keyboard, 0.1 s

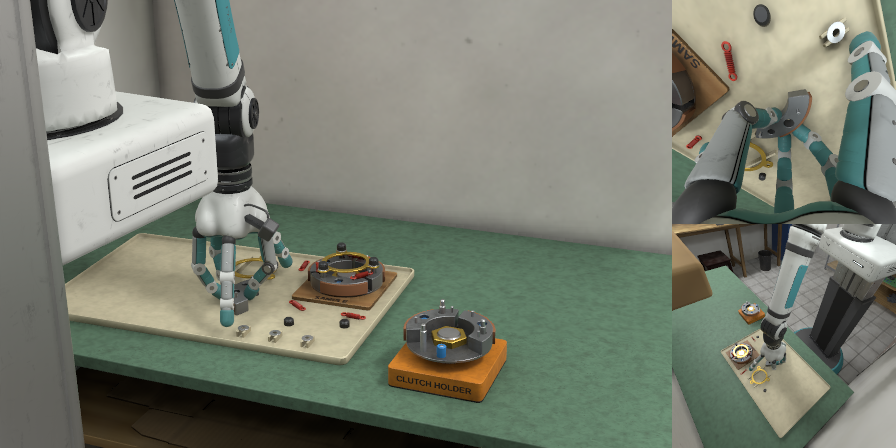R -153 645 1409, 0 100 0, -94 0 34, 21, tips 0 -18 146, 100 -33 139, 10 16 146, -10 16 146, -100 -32 139. Base. Camera 667, -1 37 93, 100 2 0

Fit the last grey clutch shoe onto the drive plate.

> r6 x15 index -3 1 1 little 2 1 1
